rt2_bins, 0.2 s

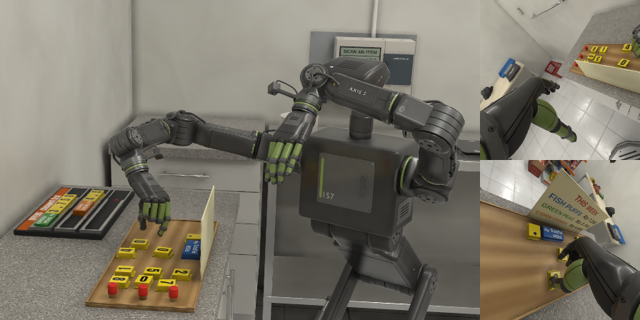R 521 -319 55, 16 -1 -99, 8 100 1, 27, tips 15 17 124, 15 75 125, 6 44 74, -10 40 66, -21 39 59. L 427 -8 238, 0 0 -100, -100 0 0, 96, tips 15 12 123, 21 -106 124, 4 -106 125, -13 -107 122, -28 -104 102. Base. Camera 1713 714 671, -81 -53 -27, -55 83 3

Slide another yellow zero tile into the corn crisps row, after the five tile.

0 142 156 126 128 124 180 182 128 128 128 128 128 128 128 128 128 128 128 128 128 128 128 128 128 128 128 128 128 0 128 128 128 128 128 128 128 128 128 128 128 128 128 128 128 128 128 128
